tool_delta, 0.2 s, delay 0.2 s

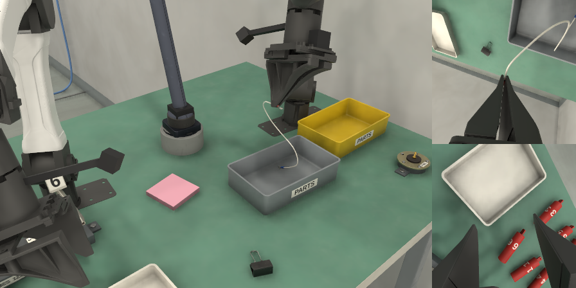R -171 414 371, 33 91 -25, 21 -33 -92, 75. L 102 330 657, -11 89 -45, 82 33 46, 3. Camera 537, 0 54 84, 100 1 0

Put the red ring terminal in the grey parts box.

R500500500 L514507567479500524497
